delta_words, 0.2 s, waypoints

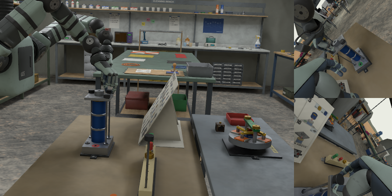R -135 267 1353, 2 100 -4, 76 -4 -65, 11, tips 13 23 104, 13 55 105, 6 38 53, -9 37 47. L -181 251 1540, 0 100 0, -21 0 98, 52, tips 12 -7 105, 20 -71 105, 5 -71 105, -9 -34 55. Base. Camera 502, 1 21 98, 100 -4 0

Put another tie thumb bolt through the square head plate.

R up 1 tipaway 1 ccw 1 close 11t500503499i500497499m500500500r500500500 L away 1 open 1t500500500i500499500m500499500r500500500 B500500500
